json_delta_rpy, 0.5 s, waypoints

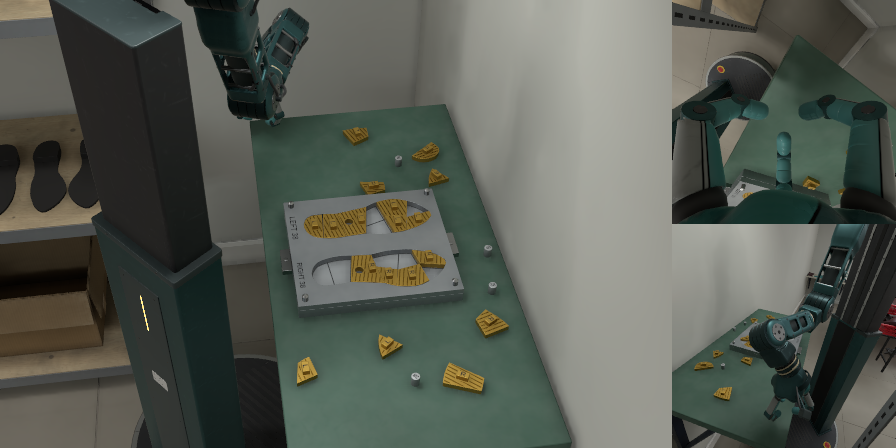R 359 238 64, -1 0 -100, 79 -62 -1, 39, tips 0 -28 137, 23 13 136, -24 14 136. Base. Camera -733 -1008 1339, 52 49 -70, 68 -73 0

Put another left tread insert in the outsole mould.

{"arm": {"position": {"x": 105.2, "y": -102.0, "z": -2.4}, "rotation": {"roll": 0.1, "pitch": -0.7, "yaw": -36.7}, "thumb": {"thumb_x": 0.0, "thumb_y": 0.1, "thumb_z": 0.0}, "index": {"index_x": 0.1, "index_y": 0.1, "index_z": -0.1}, "middle": {"middle_x": -0.6, "middle_y": 0.4, "middle_z": -0.1}}}
